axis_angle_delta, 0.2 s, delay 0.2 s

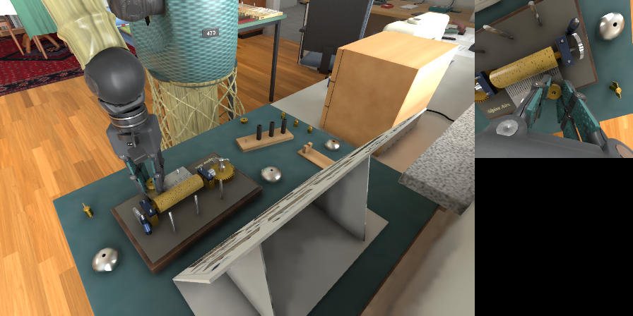R 639 -344 77, 1 1 -100, -41 -91 -1, 22. Base. Camera 1069 -358 470, -67 35 -65, 47 88 -1

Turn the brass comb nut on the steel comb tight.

position: -0.1 0.1 0.1; rotation: 0.00 0.01 -1.00 46.8; gripper: 1.4
base: 0.0 0.0 0.0
